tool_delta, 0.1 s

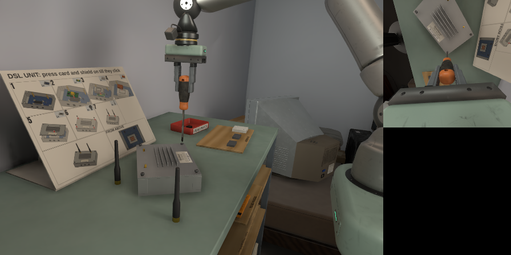R -17 98 762, 0 100 0, -94 0 34, 31. Base. Camera 322, 1 28 96, 100 -4 0

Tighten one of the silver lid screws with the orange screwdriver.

R500501500500500444491 B500500500
